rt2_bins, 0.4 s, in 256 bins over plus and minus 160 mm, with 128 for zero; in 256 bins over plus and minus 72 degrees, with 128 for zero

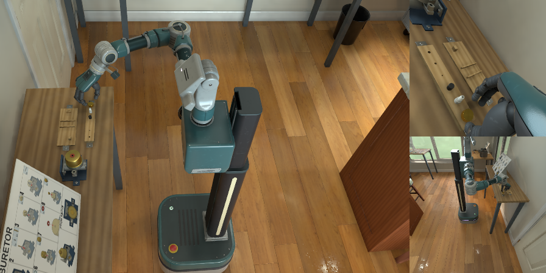R 472 -300 916, 1 2 -100, 85 52 2, 36, tips 15 21 124, 24 72 125, 6 72 125, -10 40 66, -22 39 59. Base. Camera 217 815 2193, -13 -58 -81, -99 9 9

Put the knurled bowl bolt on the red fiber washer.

0 129 128 112 128 128 121 160 128 128 128 128 128 128 128 128 128 128 128 128 128 128 128 128 128 128
